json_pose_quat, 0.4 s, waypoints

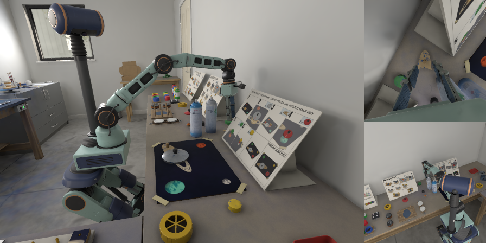R 689 51 919, 9 -9 -99, -69 -72 1, 46. Base. Camera 254 -898 1256, 15 93 -34, 99 -17 -3
{"arm": {"position": [0.689, 0.051, 0.919], "rotation": [0.027, 0.926, -0.373, 0.058], "gripper": 0.046}, "base": [0.000, 0.000, 0.000]}

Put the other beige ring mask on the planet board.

{"arm": {"position": [0.696, 0.055, 0.902], "rotation": [0.024, 0.926, -0.372, 0.062]}, "base": [0.000, 0.001, 0.000]}
